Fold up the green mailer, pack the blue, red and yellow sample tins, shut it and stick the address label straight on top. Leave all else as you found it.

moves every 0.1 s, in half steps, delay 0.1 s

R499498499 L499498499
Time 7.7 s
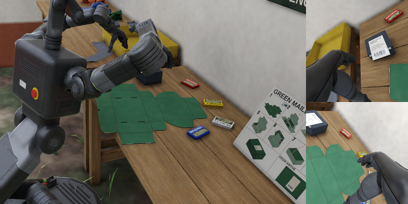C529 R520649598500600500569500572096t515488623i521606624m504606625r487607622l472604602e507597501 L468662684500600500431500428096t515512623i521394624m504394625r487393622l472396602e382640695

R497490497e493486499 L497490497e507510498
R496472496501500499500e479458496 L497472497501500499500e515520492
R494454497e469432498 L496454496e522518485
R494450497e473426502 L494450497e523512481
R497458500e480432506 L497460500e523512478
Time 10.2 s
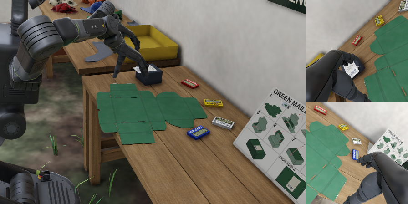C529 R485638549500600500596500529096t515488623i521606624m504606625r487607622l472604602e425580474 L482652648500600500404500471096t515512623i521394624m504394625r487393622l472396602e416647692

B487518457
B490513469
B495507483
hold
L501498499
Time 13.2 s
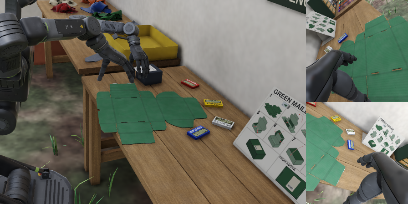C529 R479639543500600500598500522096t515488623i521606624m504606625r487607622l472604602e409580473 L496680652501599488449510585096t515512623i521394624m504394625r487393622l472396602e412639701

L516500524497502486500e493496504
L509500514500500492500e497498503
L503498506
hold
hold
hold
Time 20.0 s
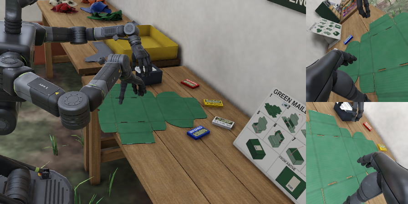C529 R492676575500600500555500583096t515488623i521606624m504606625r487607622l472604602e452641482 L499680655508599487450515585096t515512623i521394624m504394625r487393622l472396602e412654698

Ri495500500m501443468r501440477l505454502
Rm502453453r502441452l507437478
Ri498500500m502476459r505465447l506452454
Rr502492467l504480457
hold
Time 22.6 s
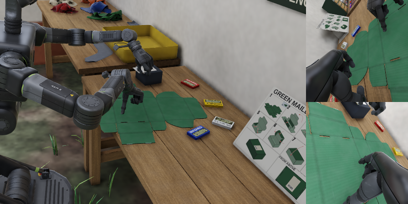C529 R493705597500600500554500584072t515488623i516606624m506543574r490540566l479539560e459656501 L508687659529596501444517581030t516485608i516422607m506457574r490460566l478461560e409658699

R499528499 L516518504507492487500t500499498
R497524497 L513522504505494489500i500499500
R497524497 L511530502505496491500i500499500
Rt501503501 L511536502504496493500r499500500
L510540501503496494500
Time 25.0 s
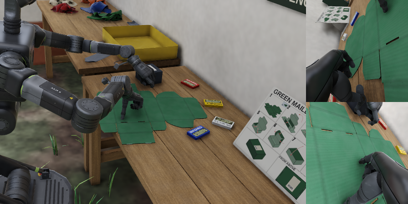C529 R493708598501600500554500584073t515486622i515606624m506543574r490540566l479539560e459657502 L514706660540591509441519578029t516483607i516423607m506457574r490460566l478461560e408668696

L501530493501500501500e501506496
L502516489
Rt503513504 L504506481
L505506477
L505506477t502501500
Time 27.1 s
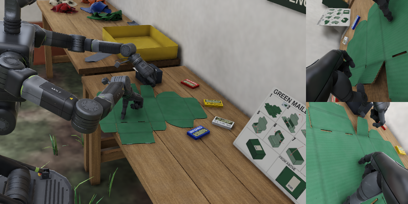C529 R493708598501600501554499584072t516487623i516604624m506543574r490540566l479539560e459657501 L515703656540591509441518579027t520481606i516423607m506457574r490460566l478461560e410666695

L497556509t497502500e493518496
Rt503519505 L502528489t497502501e504508493
Ri501487503 L507508466t496503501
Rt503520505i500487503 L510492454
L511464453
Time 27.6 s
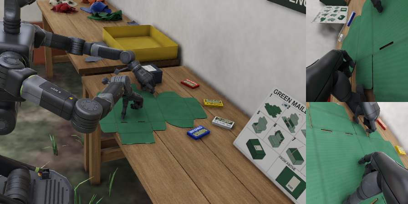C529 R493708598501600501554499584072t515487623i516604624m506543574r490540566l479539560e459657501 L515710652540591509441518578029t515484607i516423607m506457574r490460566l478461560e411668693

L511440456
Rt503520504 L513438451t501500500
L512458440
L515478432
L515496429
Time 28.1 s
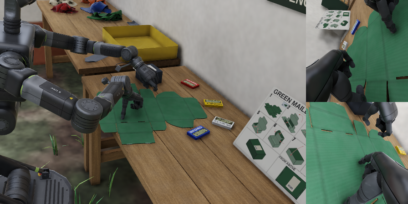C529 R493708598501600500554499584072t515487623i515604624m506543574r490540566l479539560e459657501 L519698637540591510441518578029t516484607i516423607m506457574r490460566l478461560e417664688

L515516432
L514534439
Rt503521504 L511550450
Rt503521505 L507550463
L504530481
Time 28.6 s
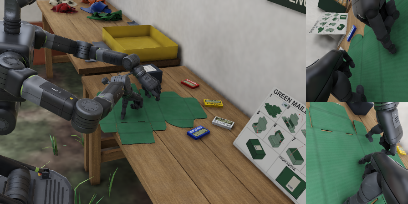C529 R493708598501600500554499584072t515487623i515604624m506543574r490540566l479539560e459657501 L521707624540591510441518578029t516484607i516423607m506457574r490460566l478461560e423669679

hold
Rt503521505 L500500503
hold
hold
hold
hold
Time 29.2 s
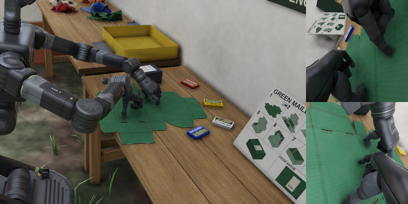C529 R493708598501600500554499584071t515488623i515604624m506543574r490540566l479539560e459657501 L521708624540591510441518578029t516484607i516423607m506457574r490460566l478461560e423669678

L501502501
Rt503520504
Rt503519504
hold
hold
L493470534e488480530
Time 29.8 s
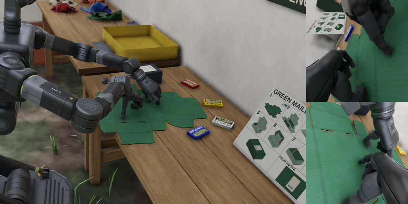C529 R493708598501600500554499584072t515487623i515604624m506543574r490540566l479539560e459657501 L521708624540591509441518578029t516484607i516423607m506457574r490460566l478461560e423670678

L484444570497500500500
L479442601
L477468607
L478484611
L478494608
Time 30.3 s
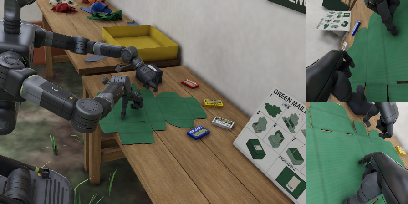C529 R493708598501600500554499584072t515487623i515604624m506543574r490540566l479539560e459657501 L517699646540591508441519578029t516484607i516423607m506457574r490460566l478461560e414664692

Rt503520504 L482516590
Rt503520505 L487542567
Rt503521505 L493558534
Rt503520504 L499552510e494516497
L501538496
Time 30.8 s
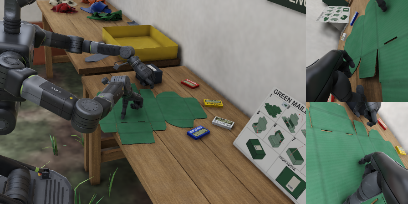C529 R493708598501600500554499584071t515487623i515604624m506543574r490540566l479539560e459657501 L514708660540591508441519578029t516484607i516423607m506457574r490460566l478461560e408667696

L503526491
Ri501487503 L504514487
L505508480
Rt503519504 L506508476
Rt503518504 L505508477
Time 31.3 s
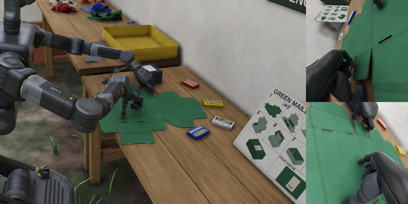C529 R493708598501600500554499584071t515487623i515604624m506543574r490540566l479539560e459657501 L514710657540591509441519578029t514484607i516423607m506457574r490460566l478461560e409668695

Rt503517504 L502508486t502500500
Rt503516504 Lt503500500
Rt503515504i502487503
Rt503514503 Lt504500500
hold
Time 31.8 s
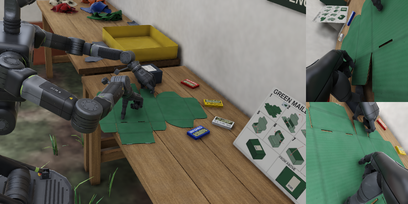C529 R493708598501600501554499584072t515486622i515604624m506543574r490540566l479539560e459657501 L515711656540591509441518578029t514483607i516423607m506457574r490460566l478461560e409668694

L500506494
Rt503514503 L501506490t504501500
L502508489
Rt502513504
L500508494
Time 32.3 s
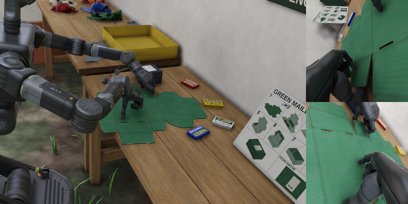C529 R493708598501600501554499584072t515486622i515603624m506543574r490540566l479539560e459657501 L515710655540591509441518578029t516483607i516423607m506457574r490460566l478461560e410668694

Lt503501500
hold
L498506496
Ri501488503 L500492492
Rt503514504 L501476487500500500500
L505458483
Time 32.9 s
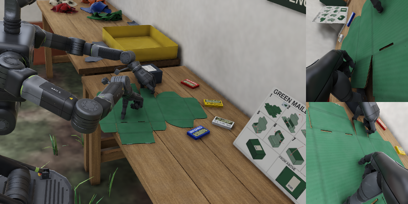C529 R493708598501600501554498584072t515486622i515603624m506543574r490540566l479539560e459657501 L515709653540591509441518578030t519484607i516423607m506457574r490460566l478461560e410668694

L505450480t498500500
Rt503515504 L505450474
L505456474t497499500
L501474501
L494502533
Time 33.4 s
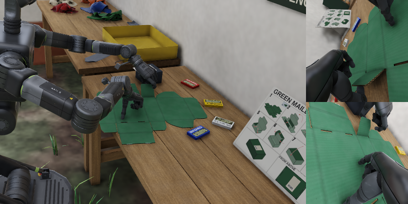C529 R493708598501600501554498584072t515486622i516603624m506543574r490540566l479539560e459657501 L516698649540591509441519578029t516484607i516423607m506457574r490460566l478461560e413664693

L492542544t499500499
Rt502515504 L493570531e483522503
L496566513
L501538496t501500500
Rt502514504 L506514470
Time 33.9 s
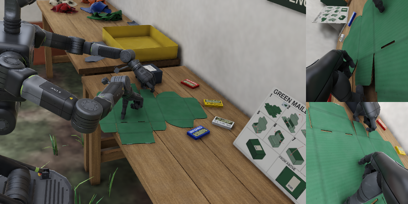C529 R493708598501600501554498584072t515486622i515603624m506543574r490540566l479539560e459657501 L515710656540591509441518578029t515484607i516423607m506457574r490460566l478461560e409668694

L510498454
L510468449
L508442450t505497498
L508434442t508496498
Ri505494501 L510454428t509495497
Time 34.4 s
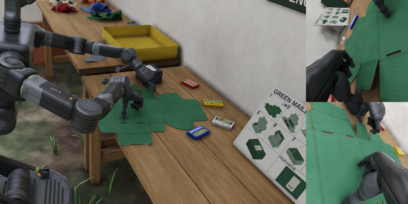C529 R494708598502600502554497584068t516487623i513597626m506543574r490540566l479539560e459657501 L517701649541591509441518578031t510486607i516423607m506457574r490460566l478461560e413665692

Ri505494502 L514480415t510496498
L516506410t511496498
Ri506494502 L517532415
Ri505493502 L518526432t503500499e524510462
L511544444t501501500
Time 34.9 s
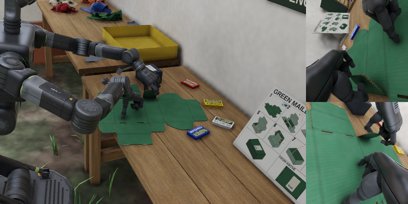C529 R494708597502600502555498584067t517488623i515598626m506543574r490540566l479539560e459657501 L520701629540591509441518579026t521481606i516423607m506457574r490460566l478461560e421666683

Rt499512503i504494502 L509550459t500502500
Rt499511503 L505538477
Ri504495501 L503514491t499502500
Rt498511503 Lt498502500
Ri504496501 Lt497502500
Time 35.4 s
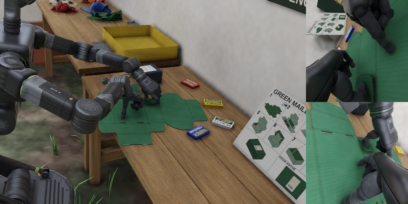C529 R494708597502600502555498584068t517488623i515598626m506543574r490540566l479539560e459657501 L521708623540591509441518578028t520482606i516423607m506457574r490460566l478461560e423669679

Ri504497501 Lt496502500
Rt498510502 L502494504
L502458507500504500500t497502500
Rt498510502 L500416508500506500500
Rt497510502 L491398513499508501500
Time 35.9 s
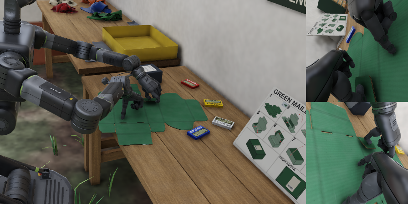C529 R494708598502600501555498584068t516488623i516599626m506543574r490540566l479539560e459657501 L521700624540591508442518580030t515484607i516423607m506457574r490460566l478461560e423665680

L475414518496510507500t501500500
L447448536492510514500
L422482548489512520500
Ri503496501 L407502558488514524500
Rt496510502 L404506558487514526500e440498561
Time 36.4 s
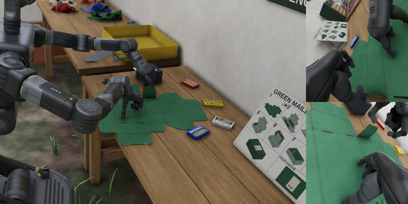C529 R494708598502600501555498584068t516488623i516599626m506543574r490540566l479539560e459657501 L506688633529596499448517584030t516484607i516423607m506457574r490460566l478461560e416661692

L406504557487514526500
L404508555487514526500
Ri503495501 L404514547488512522500
L402526540491510519500
Rt497509502 L403542527493506513500
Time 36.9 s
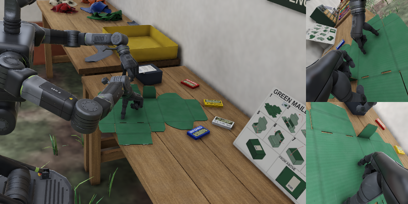C529 R493708598502600501555498584069t515488623i515599625m506543574r490540566l479539560e459657501 L481691645510599487454517587030t516484607i516423607m506457574r490460566l478461560e399661705

Ri504494502 L406554516
Ri504493502 L405562507e413502534
Rt497508502 L411562504
Ri503492502 L443560502
L479554499
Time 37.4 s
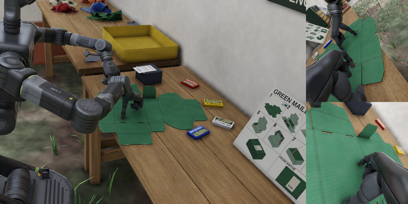C529 R493708598502600501555498583069t515487623i515599625m506543574r490540566l479539560e459657501 L459706647508599485454517587030t516484607i516423607m506457574r490460566l478461560e379663712

Rt497507501 L501542496
L504528493
L504514487501500501500
Rt497507501 L505508480
Rt497506501 L506508476
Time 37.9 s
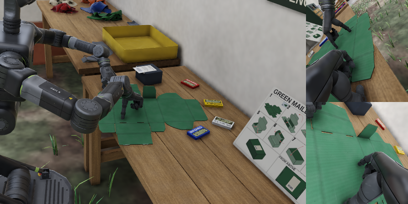C529 R493708598502600501555498583069t514488622i515599625m506543574r490540566l479539560e459657501 L459711645508599486454516588030t516484607i516423607m506457574r490460566l478461560e380665711

L505506477
Rt498505500i504492502 L502506486
L503506491t501499500
hold
Rt498506502
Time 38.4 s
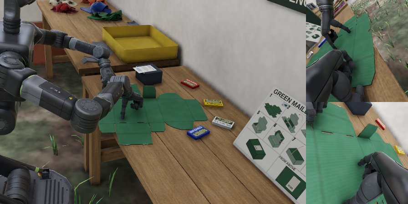C529 R493708598502600501555498584069t515487622i515599625m506543574r490540566l479539560e459657501 L460711643507599487454515588030t515484607i516423607m506457574r490460566l478461560e382666710

hold
L503498491
Rt498506501 L503484491
L504466487
L505452480
L506448470t502497498
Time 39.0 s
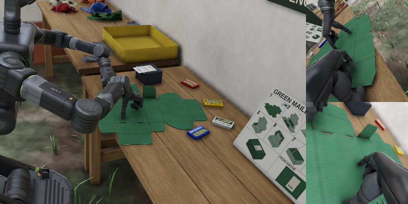C529 R493708598502600501555498584069t515487622i515598626m506543574r490540566l479539560e459657501 L460707643507599486455515588031t515485608i516423607m506457574r490460566l478461560e382664711

Ri504493502 L507450463
Rt499505501 L505466477
L500490508t501497498
Rt500505501 L495524534
Ri503494501 L496558540t500501500e471504508
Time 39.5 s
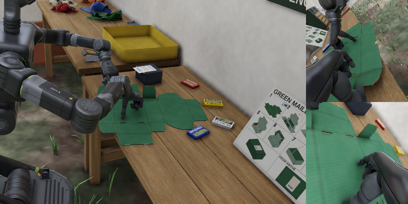C529 R493708598502600501555498584068t515488622i516599626m506543574r490540566l479539560e459657501 L460699640507599486455516588027t517481606i516423607m506457574r490460566l478461560e383663711

L498570523t499502501
Ri503494501 L502552504
L505524483
L509506464t500501500
Ri503493502 L508482456
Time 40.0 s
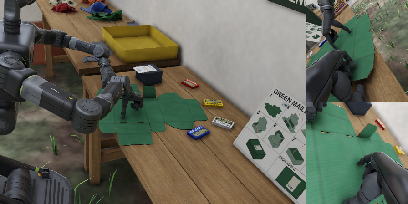C529 R493708598502600501555498584069t515488622i516599625m506543574r490540566l479539560e459657501 L460711643507599486454516588029t516483607i516423607m506457574r490460566l478461560e382666710

Ri502492502 L508452453
Rt500505501 L510436454
L510442446
L512464437
L513482430
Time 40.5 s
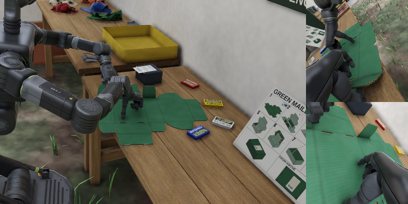C529 R493708598502600501555498584068t514488622i516599625m506543574r490540566l479539560e459657501 L462700630507599486454516588030t516484607i516423607m506457574r490460566l478461560e392666707

L513502427
L512518432e543516469
Rt501505501 L511536439
L510550452
L506548467
